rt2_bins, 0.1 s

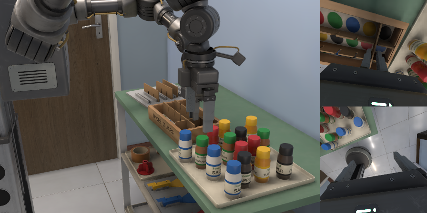R 420 -427 1052, 0 0 -100, 0 -100 0, 110. L 555 15 858, 0 0 -100, 19 -98 0, 16. Base. Camera 167 -1150 1375, 21 91 -36, 97 -23 -2

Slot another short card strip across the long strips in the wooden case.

0 128 128 128 128 128 128 0 128 128 133 128 128 128 217 128 128 128
